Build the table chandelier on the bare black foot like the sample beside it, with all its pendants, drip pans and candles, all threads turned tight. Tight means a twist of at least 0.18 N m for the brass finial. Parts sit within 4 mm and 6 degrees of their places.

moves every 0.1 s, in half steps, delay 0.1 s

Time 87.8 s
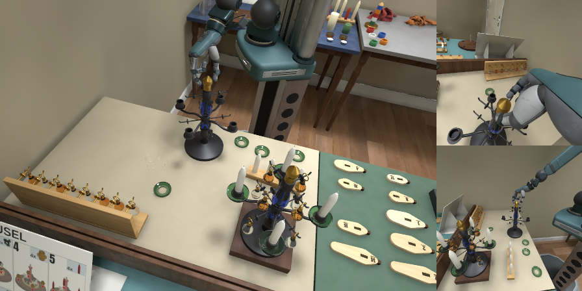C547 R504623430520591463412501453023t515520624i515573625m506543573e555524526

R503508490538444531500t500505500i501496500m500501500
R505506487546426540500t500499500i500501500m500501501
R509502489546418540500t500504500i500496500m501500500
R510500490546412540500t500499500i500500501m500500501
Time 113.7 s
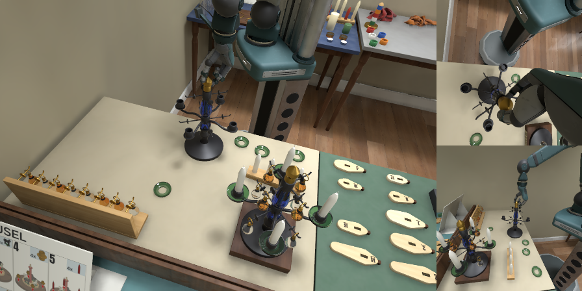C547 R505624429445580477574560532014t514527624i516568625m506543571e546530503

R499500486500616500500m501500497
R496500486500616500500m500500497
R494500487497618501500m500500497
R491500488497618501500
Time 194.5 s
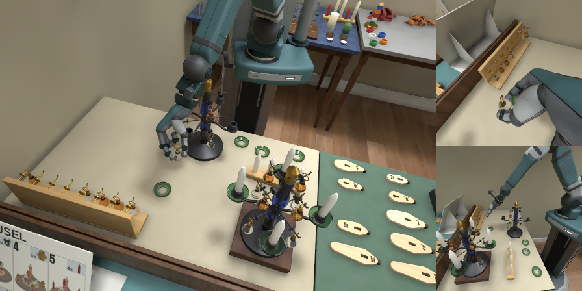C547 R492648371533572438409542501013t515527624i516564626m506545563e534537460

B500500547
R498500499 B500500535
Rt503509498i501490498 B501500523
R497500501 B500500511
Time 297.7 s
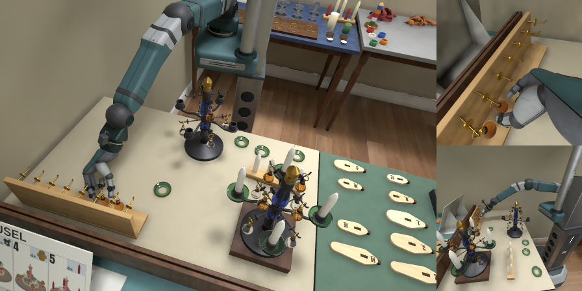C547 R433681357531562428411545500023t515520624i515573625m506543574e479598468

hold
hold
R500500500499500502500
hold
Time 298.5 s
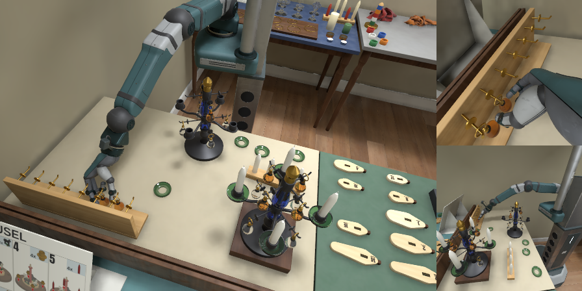C547 R434682356532562428411545500021t515521624i515572625m506543574e479599468

Rt500505500i500495500
Rt500504500i500495500
Rt500504500i500495500
Rt500504500i500495500
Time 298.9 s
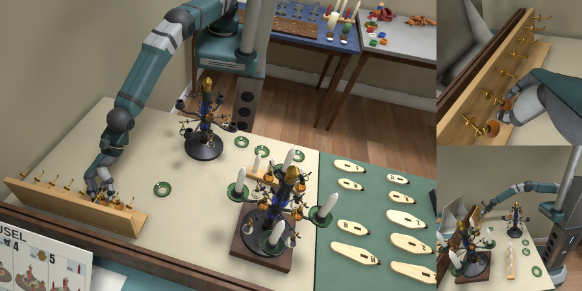C547 R434682356532562428411545500013t515527624i515567626m506543574e479599468

Rt500501499i500498499
Rt500505498i500494498m500500499
Rt500507498i501492498m500500497
Ri501493498
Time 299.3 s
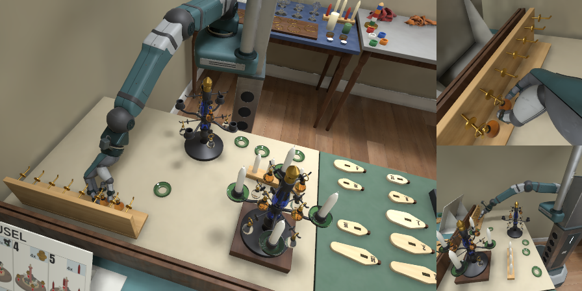C547 R434682356532562428411545500012t515527624i515565625m506543573e479599468

Rm500500497
Rt501507499m500500497
Rm500500497
R499498502m500500497
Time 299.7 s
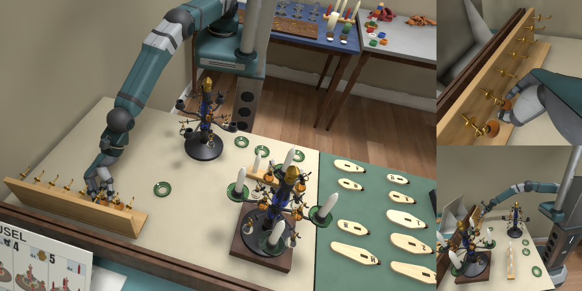C547 R434682356532562428411545500012t515528624i515565625m506543568e479599468

R500490507
R503482515m500500497
R507484525
R509488533m500500497
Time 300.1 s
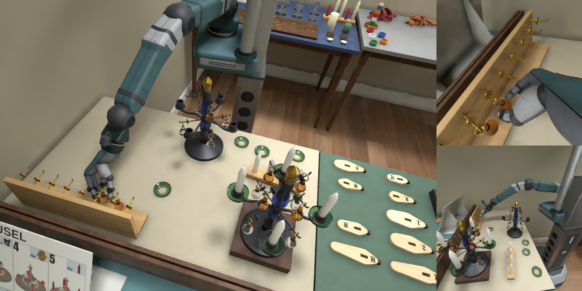C547 R434679359531562428411545500012t515528624i515565625m506543565e479593469

R503478539500502500500
R490460541503504499500
R465442540504506498500m500501499
R442430536505510499500
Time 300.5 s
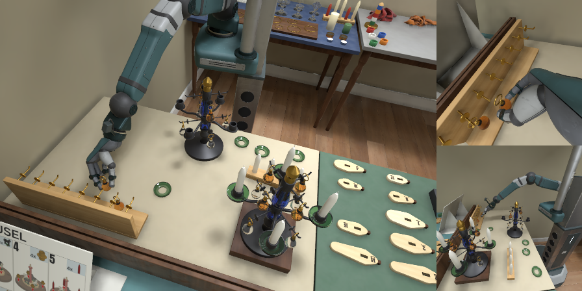C547 R432672367530563428411545503012t515528624i515565625m506544563e479581473

R425428531505510499500
R418430527505512499500
R413434524505512496500
R409434522504514498500
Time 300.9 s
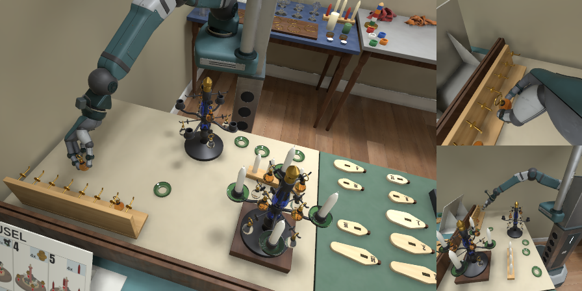C547 R413656374524565428413547513012t515528624i515565625m506544563e474577478

R411434523502514497500
R413432524499516497500
R415430523497518498500
R422430524493520496500
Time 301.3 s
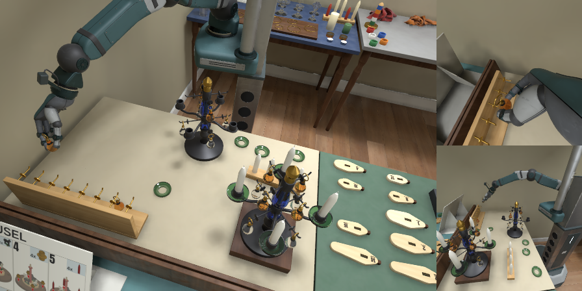C547 R397643378518564425416549522012t515528624i515565625m506544563e467579481

R439432522488522497500
R457440519485520498500
R476462514489514498500
R490488506496506500500
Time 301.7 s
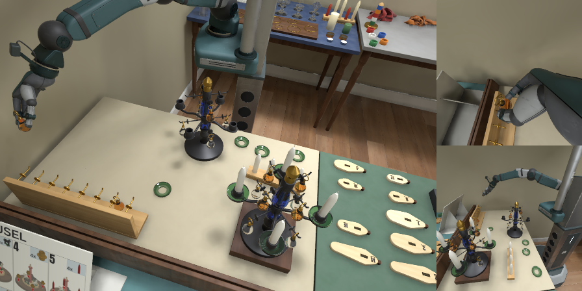C547 R387631381509557418420553529012t515528624i515565625m506544563e465577484

hold
hold
B499500500
B493500500
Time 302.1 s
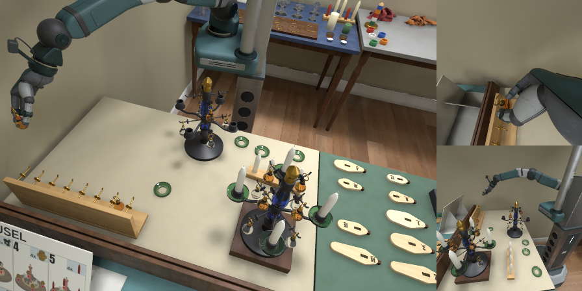C547 R386631381508557418420553529012t515528624i515565625m506544563e465577484

B482500500
B468500500
B455500500
B445500500
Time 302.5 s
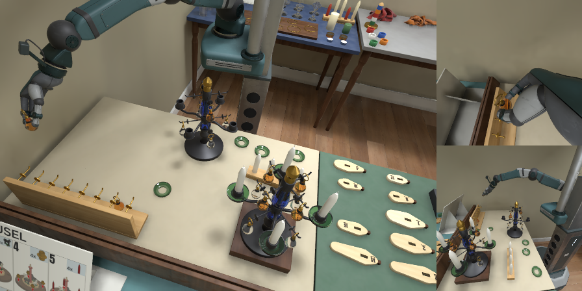C547 R398631379508557418420553529012t515528624i515565625m506544563e477577482

B439500500
B436500500
B436500500
B438500500
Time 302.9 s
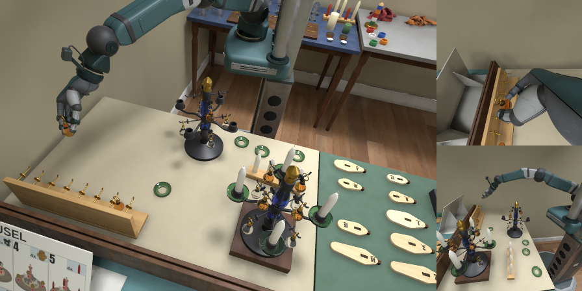C547 R424631376508557418420553529012t515528624i515565625m506544563e503577479

B445500500
B454500500
B466500500
B479500500
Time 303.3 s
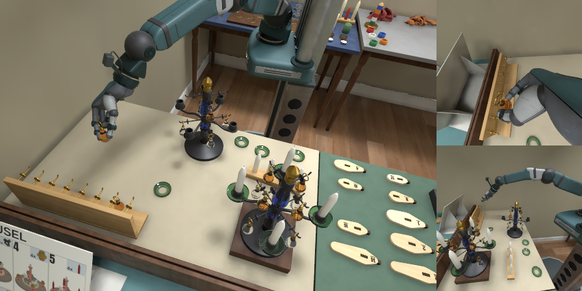C547 R444631373508557418420553529012t515528624i515565625m506544563e522577476

B492500497
B500500487
B501500469
R498498503 B500500451
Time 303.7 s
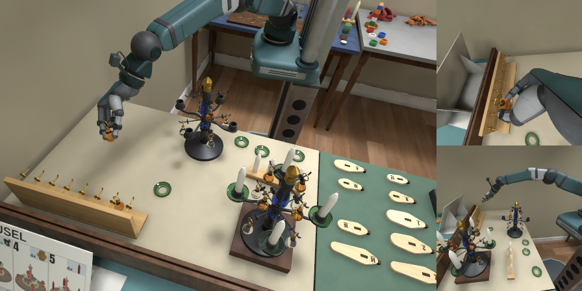C547 R439631378505557418421553532012t515528624i515565625m506544563e522577478

R500498504 B500500439
B500500435
B500500439
B500500450
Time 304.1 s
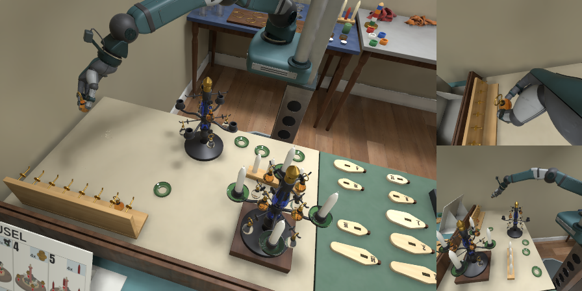C547 R414631408490557418428553545012t515528624i515565625m506544563e514577491

B500500466
R501498498 B500500485
R502498497 B496500497
B490500500
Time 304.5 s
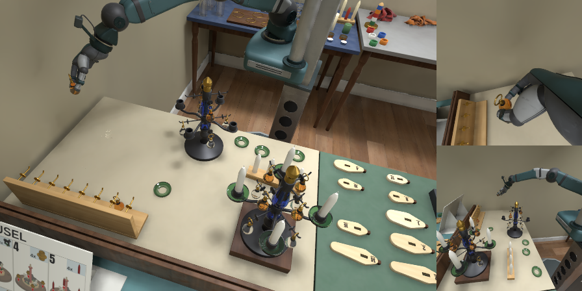C547 R407631419485557419431553550012t515528624i515565625m506544563e512577496

B481500498
B473500496
B465500494
R503498499 B459500493
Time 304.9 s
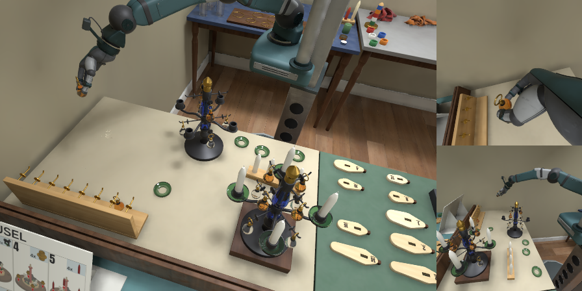C547 R416631416484557419432553550012t515528624i515565625m506544563e521577492

B452500492
B446500491
B441501489
B437501489
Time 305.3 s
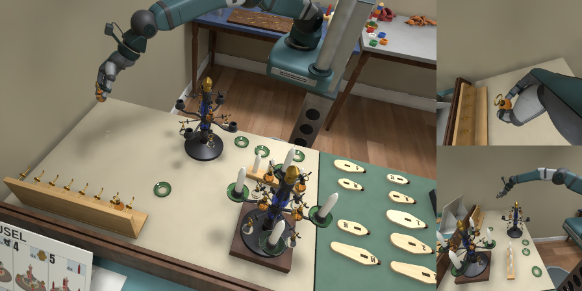C547 R435631411482557420433553553012t515528624i515565625m506544563e539577485

R499500502 B432501489
B429501490
B427501489
B426501489
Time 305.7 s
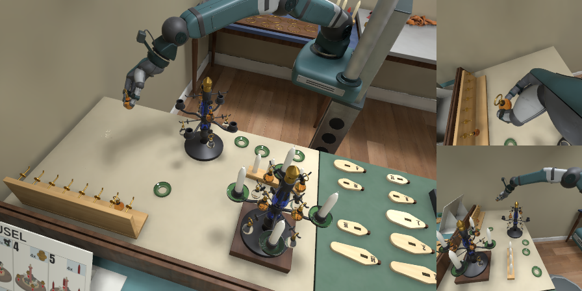C547 R455631405479557420435553554012t515528624i515565625m506544563e564577474

Rt500507498m500501500 B426501488
B426501488
B427501489
B429501489
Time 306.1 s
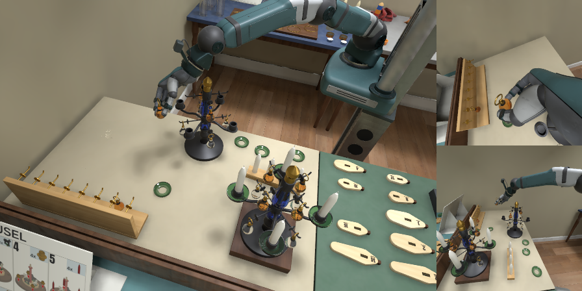C547 R479631396477557421437553557012t515528624i515566625m506545563e590577462

B432501489
B436500490
B441500491
B447500491
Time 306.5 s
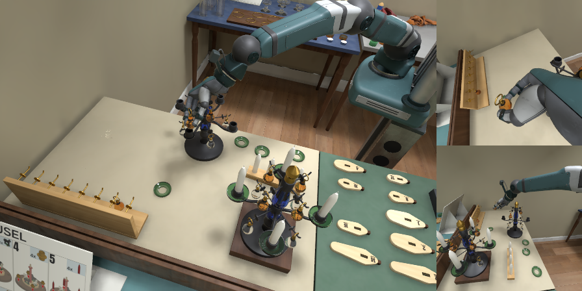C547 R499631387474557422438553558012t515528624i515566625m506545563e613577450

B453500491
B459500493
B466500494
B473500495
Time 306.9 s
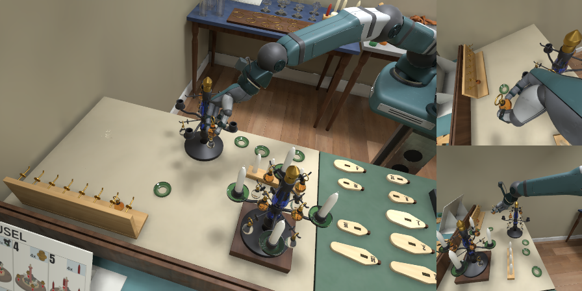C547 R514631382472557422440553560012t515528624i515566625m506545563e627577442

B481500496
B489500498
hold
hold
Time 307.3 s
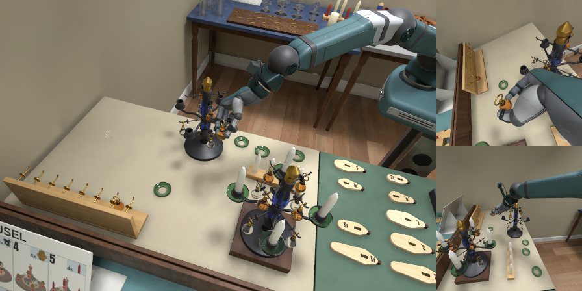C547 R516631381472557423440553560012t515528624i515566625m506545563e632577440

hold
hold
hold
hold
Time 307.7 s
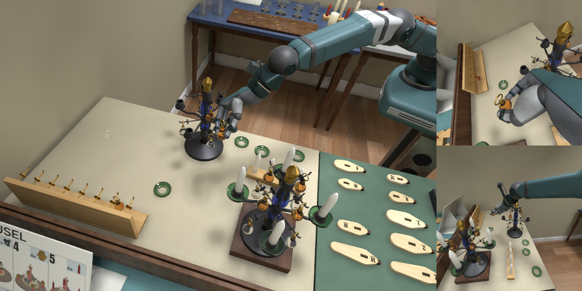C547 R516631381472557423440553560012t515528624i515566625m506545563e631577440

R508508526498504499500
R518518549497508498500
R528526576496512500500
R533530591496514502500
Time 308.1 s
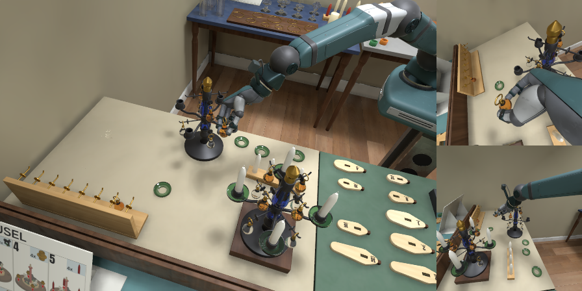C547 R519634389468555423443554562012t515528624i515566625m506545563e634568444

R541528597500510504500
R544524599501508505500
R538520603503508506500
R524518606505510503500
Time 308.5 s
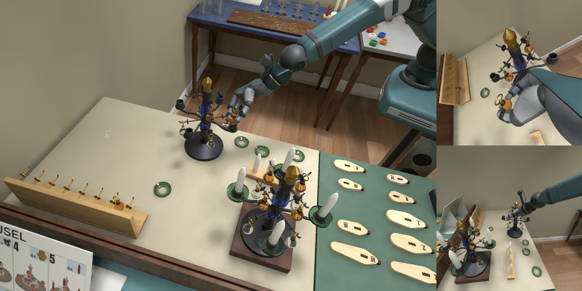C547 R528639410460554426445551566012t515528624i515566625m506545563e641555453

R506518605504512498500
R492516599501516494500
R483514582501514491500
R485512563500512493500
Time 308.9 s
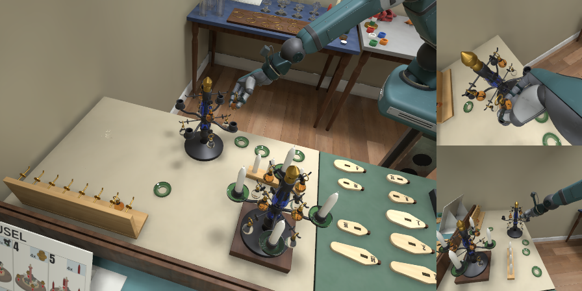C547 R527643430455556430454552572012t515528624i515566625m506545563e640553460

R492506534500506496500
hold
hold
hold
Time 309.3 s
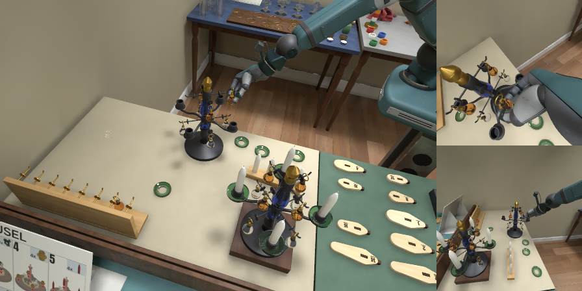C547 R526644434454557432457553573012t515528624i515566625m506545563e640554461

R491502499
R483504497501500498500
R477508496
R477508496499500497500
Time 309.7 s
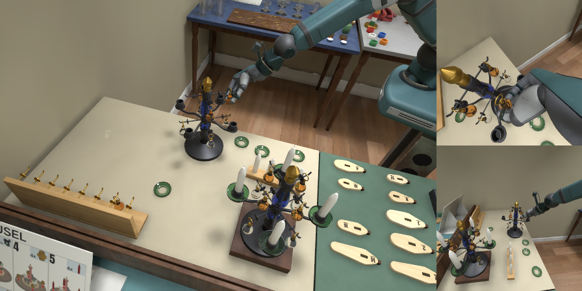C547 R522645434455558432457553573012t515528624i515566625m506545563e637557461

R480508495
R482510494500500500500
R489512496
R497510498
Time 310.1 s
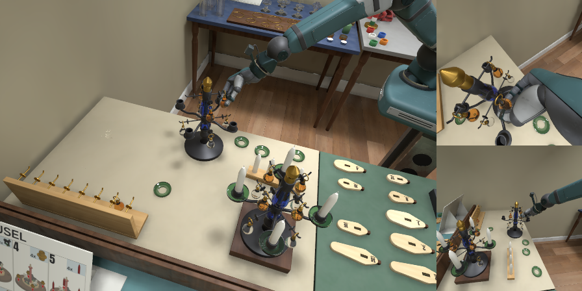C547 R519647433455558432458553573012t515528624i515566625m506545563e634561460

hold
hold
hold
R500502500
Rt500505499i500495499
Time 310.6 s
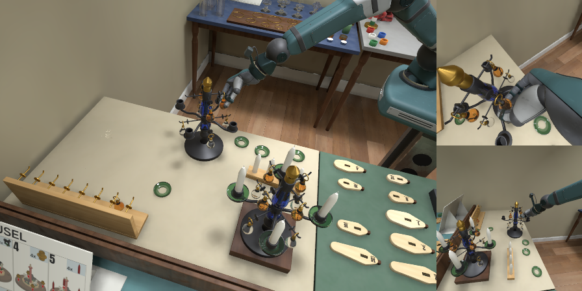C547 R519647432455558432457553573012t515528624i515565625m506545563e634561460

Rt500502500i500498500
Rt500499500i500501500
Rt500497500i500503500
Rt500495500i500505500
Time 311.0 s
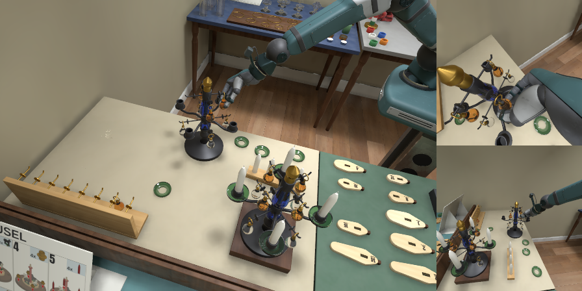C547 R519647432455558432457553573014t515526624i515566625m506545563e634561460

Rt500494500i500506500m500499505
Rt500496500m500500506
Rm500500506
Rm500500506
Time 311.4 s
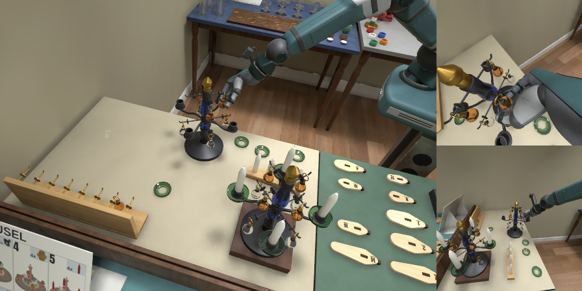C547 R519648432455558432457553573022t515521624i515572625m506545568e634561460

R500498504m500499505
R499500509m500500502
R499500509m500500502
Rm500500501
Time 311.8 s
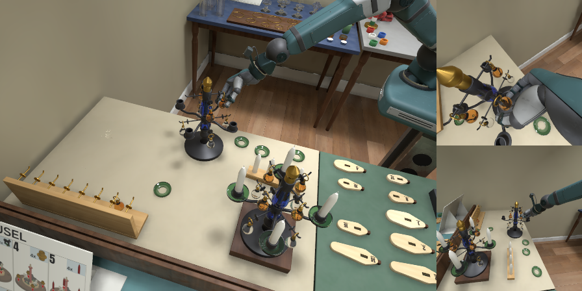C547 R519648434455558432458553573023t515521624i515573625m506544573e634561460

hold
hold
R515482522500504500500
R529462538503504499500
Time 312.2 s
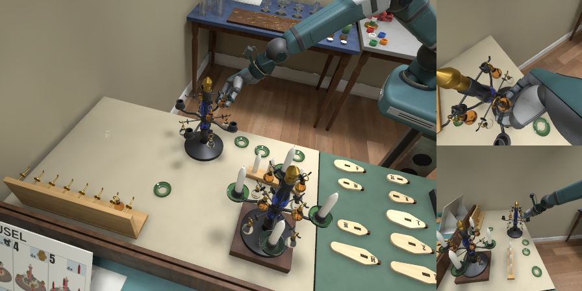C547 R520647435454558432458553574023t515521624i515573625m506544574e635559461

R545444521512488500500
R553438491524468502500
R557438466530454504500
R555440456533450503500
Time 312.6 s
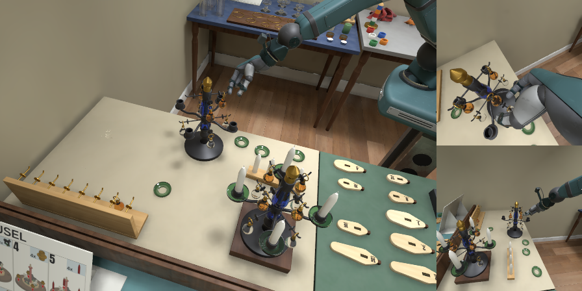C547 R531635435466567434444542571023t515521624i515573625m506544574e645548462

R554442450533448503500m500500501
R553442448535446504500
R554442446534446506500
R555442444532446505500
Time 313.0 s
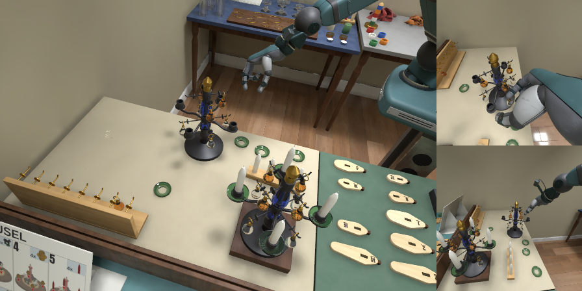C547 R543623426487581443419524553023t515521624i515573625m506544574e654541461

R554444446531446506500
R553446448531446506500
R550452453527452506500
R542460459520460505500
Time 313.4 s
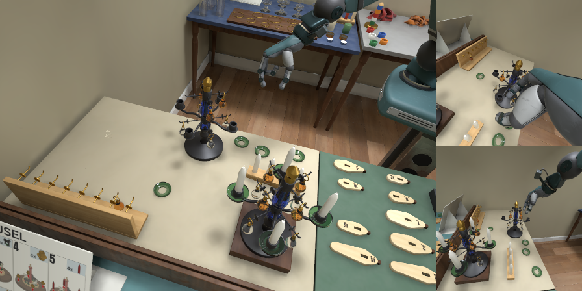C547 R554612416502592460403512523023t515521624i515573625m506544574e663536459

R524476475512476503500
hold
hold
hold
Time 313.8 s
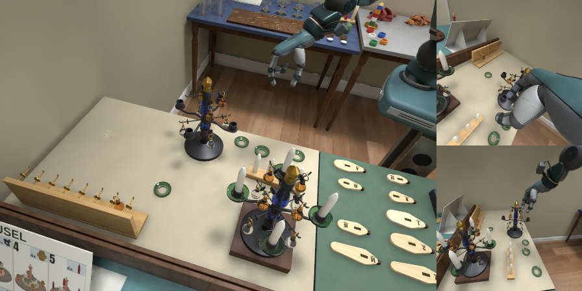C547 R557610413505594466401510513023t515521624i515573625m506544574e665535458

R501500498 B501500500
B510500500
B525500500
B538500500
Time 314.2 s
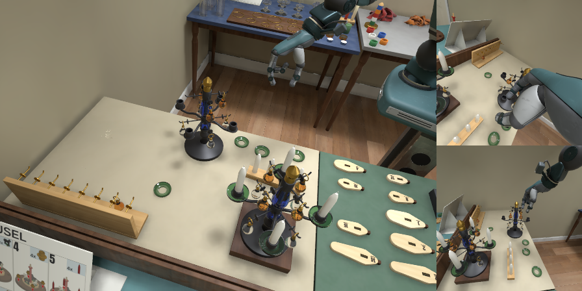C547 R554609415504594466401509513023t515521624i515573625m506544574e661535461

B541500500
B533500501
B517500501
B506500501
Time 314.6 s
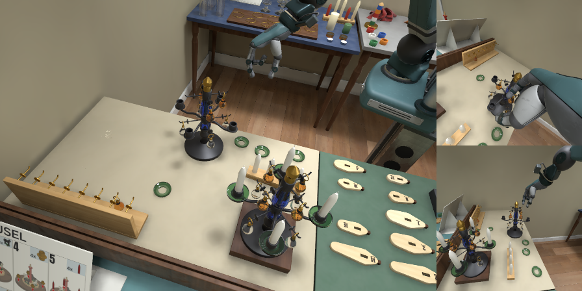C547 R542610423505594466401510513023t515521624i515573625m506544574e650535468

B506500502
B512500505
B519500508
B525500510
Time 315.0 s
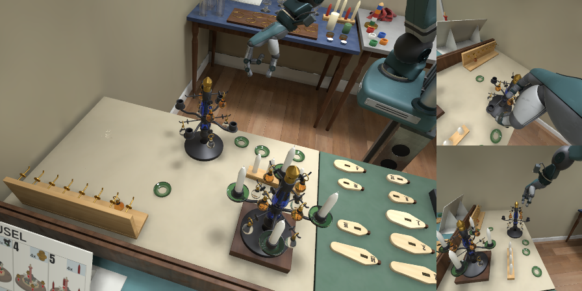C547 R539610423505594466401510512023t515521624i515573625m506544574e646535470

B530500512
B535501515
B540501517
B545501517
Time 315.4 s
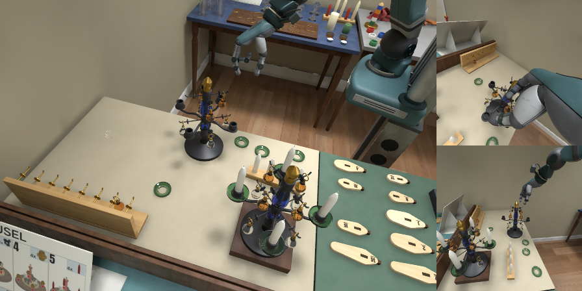C547 R530610424506594466401510508023t515521624i515573625m506544574e634535475

B550501518
B554501521
R501500498 B558501522
R501500498 B562501523
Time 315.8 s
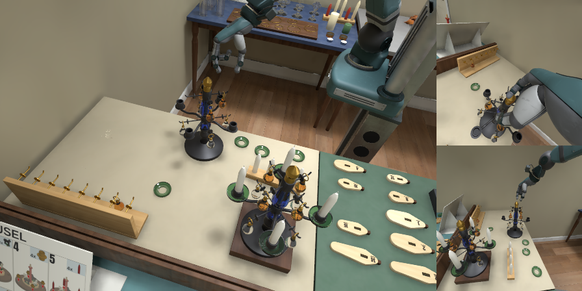C547 R514610426508594467400510502023t515521624i515573625m506544574e615535483

B565502526
B568502527
B571502527
B573502527
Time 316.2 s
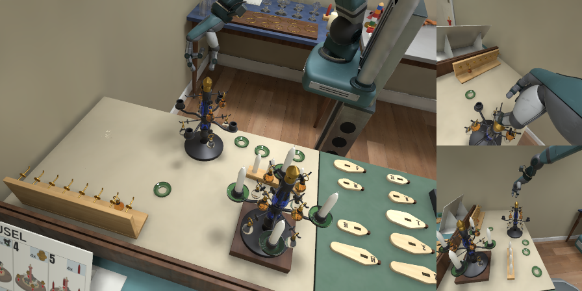C547 R494609426511594467401510494023t515521624i515573625m506544574e591535491

B575502529
B576502529
B577502529
B577502530
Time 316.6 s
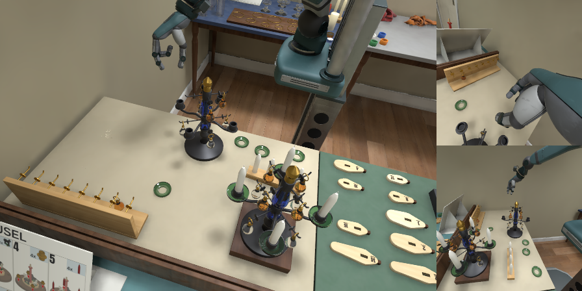C547 R472610425514594468401510486023t515521624i515573625m506544574e563535498

B577502530
B577502530
B576502530
B574502529
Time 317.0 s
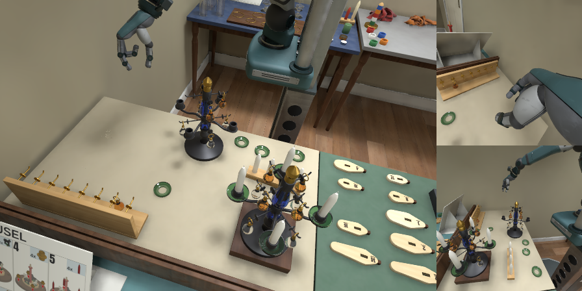C547 R449610422517594470403510477023t515521624i515573625m506544574e533535502

B573502528
B571502527
B569502526
B565502525
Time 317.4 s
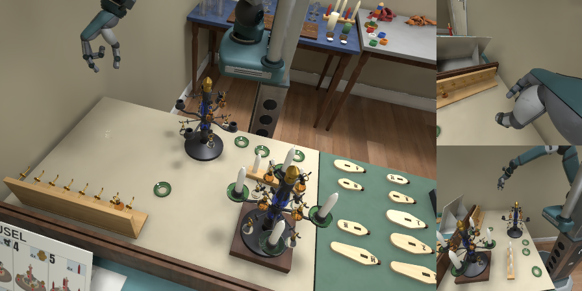C547 R429610417519594471405510469023t515521624i515573625m506544574e506535504

B562502523
B558502522
B555501520
B550501518
